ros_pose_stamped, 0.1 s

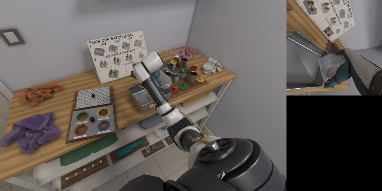R 502 -492 167, -13 -42 -90, 92 -40 5, 90, tips 15 -10 124, 22 97 125, 4 94 126, -12 88 122, -28 91 108. Base. Head -37 45. Camera 64 -55 638, 56 -43 -71, -60 -80 1
pose: {position: {x: 0.5016, y: -0.4922, z: 0.1669}, orientation: {x: 0.817, y: 0.530, z: -0.175, w: 0.143}}
gripper: {position: 0.0903}
thumb: {thumb_x: 0.0152, thumb_y: -0.0097, thumb_z: 0.1237}
index: {index_x: 0.0218, index_y: 0.0968, index_z: 0.1248}
middle: {middle_x: 0.0038, middle_y: 0.0944, middle_z: 0.1258}
ring: {ring_x: -0.0120, ring_y: 0.0884, ring_z: 0.1220}
little: {little_x: -0.0279, little_y: 0.0913, little_z: 0.1083}
base: {forward: 0.0000, left: 0.0000, turn_left: 0.000}
head: {pan: -0.648, tilt: 0.779}

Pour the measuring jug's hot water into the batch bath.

pose: {position: {x: 0.5017, y: -0.4916, z: 0.1673}, orientation: {x: 0.812, y: 0.527, z: -0.196, w: 0.159}}
gripper: {position: 0.0751}
thumb: {thumb_x: 0.0139, thumb_y: 0.0186, thumb_z: 0.1278}
index: {index_x: 0.0210, index_y: 0.0774, index_z: 0.1257}
middle: {middle_x: 0.0030, middle_y: 0.0838, middle_z: 0.1257}
ring: {ring_x: -0.0113, ring_y: 0.0847, ring_z: 0.1223}
little: {little_x: -0.0278, little_y: 0.0911, little_z: 0.1083}
base: {forward: -0.0002, left: 0.0000, turn_left: 0.000}
